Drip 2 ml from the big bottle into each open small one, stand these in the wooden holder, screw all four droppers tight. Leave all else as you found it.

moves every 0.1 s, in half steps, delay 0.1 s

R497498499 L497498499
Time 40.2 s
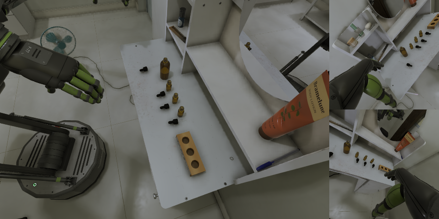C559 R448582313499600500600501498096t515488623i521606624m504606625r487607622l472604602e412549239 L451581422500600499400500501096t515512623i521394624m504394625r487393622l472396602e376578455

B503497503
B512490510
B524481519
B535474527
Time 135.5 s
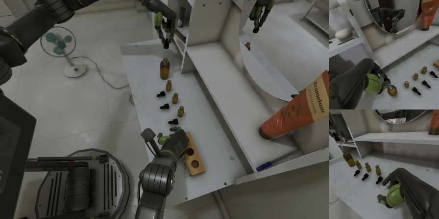C559 R507635307470574559589501545017t515524624i515569625m506543574r490540566l478539560e478599195 L506592389508593465401504487000t515463624i516441626m506456572r490460564l478460558e409578404

L512452454501502502500e532482487
L515494438501510502500
L512530430500518500500
L508556436500522500500
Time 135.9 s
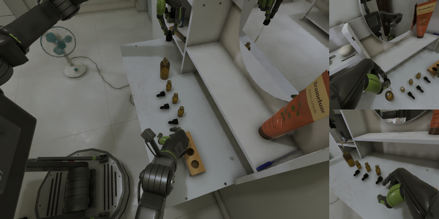C559 R507636307470574559589501545017t515524624i515569625m506543574r490540566l478539560e478599195 L508585381505594465400502490000t515463624i516441626m506456572r490460564l478460558e414576402

L503562446500522500500
L502550463500514500500
L502532480500506500500
L499516492
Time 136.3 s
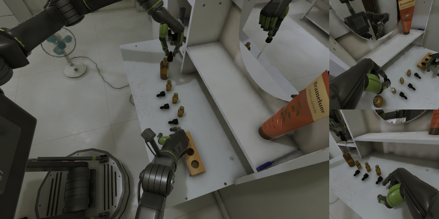C559 R507635308470574559589501545017t515524624i515569625m506543574r490540566l478539560e478599195 L509597369500594465400502505000t515463624i516441626m506456572r490460564l478460558e416581402

hold
hold
hold
L501500497499500496500
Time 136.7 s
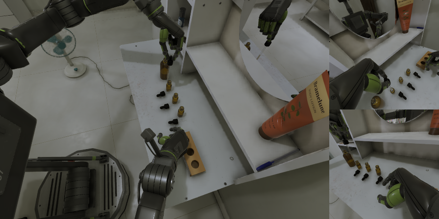C559 R507635308470574560589500545017t515524624i515569625m506543574r490540566l478539560e478599195 L509599369500594465400502506000t515463624i516441626m506456572r490460564l478460558e416582402

L502504499497500492500
L502510499
L501514497499500496500
L499514496
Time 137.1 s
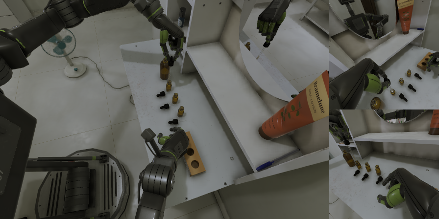C559 R507635308470574559589501545017t515524624i515569625m506543574r490540566l478539560e478599195 L510601369503593463400505505000t515463624i516441626m506456572r490460564l478460558e414584402

L499508496
hold
L497500499
hold
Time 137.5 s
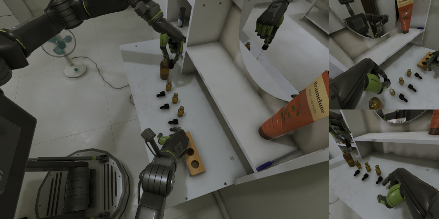C559 R507635307470574560589501545017t515524624i515569625m506543574r490540566l478539560e478599195 L510603369504593463400506506000t515463624i516441626m506456572r490460564l478460558e414584402

hold
Lt501497499i500504498
Lt501492498i501508497m500500499r500499499
L499498498t502488496i502512495m500500497r500499497l501499498
